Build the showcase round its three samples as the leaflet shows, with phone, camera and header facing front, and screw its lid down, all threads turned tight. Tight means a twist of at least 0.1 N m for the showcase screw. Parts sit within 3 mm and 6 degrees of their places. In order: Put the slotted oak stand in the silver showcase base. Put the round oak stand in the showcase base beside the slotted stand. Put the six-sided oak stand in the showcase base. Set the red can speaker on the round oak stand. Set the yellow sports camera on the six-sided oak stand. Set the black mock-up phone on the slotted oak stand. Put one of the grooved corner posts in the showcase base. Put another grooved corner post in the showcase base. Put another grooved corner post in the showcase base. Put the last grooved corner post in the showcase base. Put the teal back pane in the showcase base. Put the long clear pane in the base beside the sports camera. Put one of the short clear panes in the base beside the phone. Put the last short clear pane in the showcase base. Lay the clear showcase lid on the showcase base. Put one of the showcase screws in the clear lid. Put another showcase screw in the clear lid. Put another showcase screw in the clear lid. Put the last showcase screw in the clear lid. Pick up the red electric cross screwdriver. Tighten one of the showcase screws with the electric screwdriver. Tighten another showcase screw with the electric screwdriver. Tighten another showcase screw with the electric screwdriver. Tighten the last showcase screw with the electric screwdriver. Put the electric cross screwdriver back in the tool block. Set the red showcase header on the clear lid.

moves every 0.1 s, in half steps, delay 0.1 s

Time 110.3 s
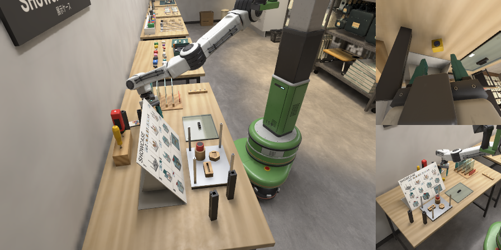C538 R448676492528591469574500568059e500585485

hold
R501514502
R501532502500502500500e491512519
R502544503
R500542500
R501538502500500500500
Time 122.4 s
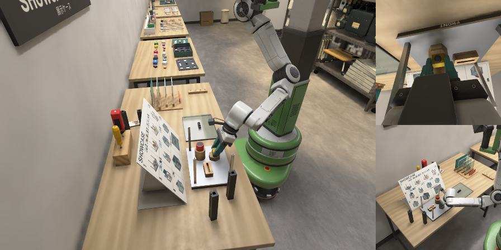C538 R522679430458591496511500401031e610613486

hold
hold
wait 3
R501474502
R501446502
R500418500
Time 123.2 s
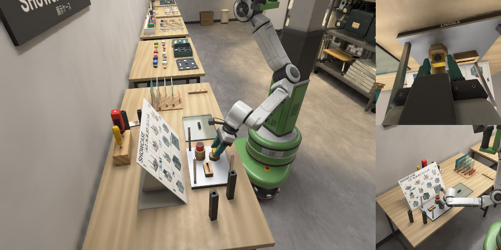C538 R522677431458591496510500401044e610613485

R498400501e521464475
R498390501e521456468
R497390502499502498538e516454464
R485398513496512495500e503452456
R470412524494522492500e490450448
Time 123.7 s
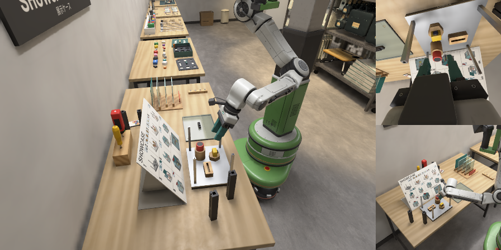C538 R522652431458591495510500401044e615603479

R462438530492530489500
R459464535492534486500
R457482536492536486500
R457494536491536487500
R457500536491536487500
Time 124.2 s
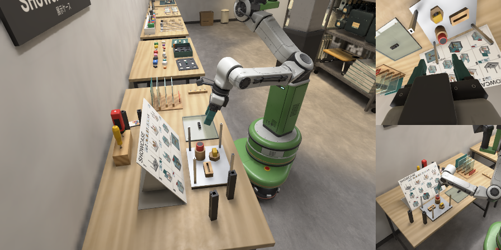C538 R512637439468595499483493402070e609592466

R457502536491534487500e452474461
R457504536491534487500
R459504535491536487500
R456504535491536487500
R457502533491534487500
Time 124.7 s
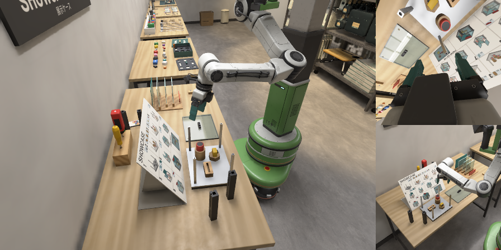C538 R501638448479598499451489413082e596587456

R459504535491534487500
R459504535491536487500e431474476
R456502535491536487500e428472478
R456502535491536487500e424476484
R456502535489534488500e425478488
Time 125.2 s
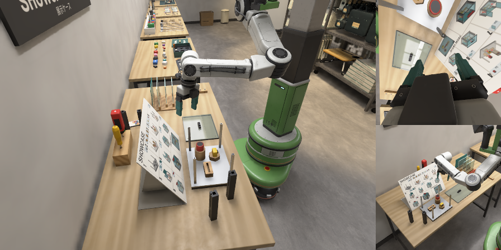C538 R490639457490599495425490435082e577581450

R455502533489534491500
R453502534487536492500
R453504534487536492500
R453502534488536494500
R453502534486536495500
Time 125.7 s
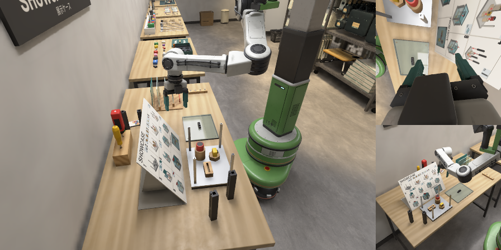C538 R477640467497599486407492464082e558576448

R451502535486536498500e436482507
R449502535484536499500e437480509
R450500534486536501500e442484512
R451502535487536502500e446488514
R450502534485536503500
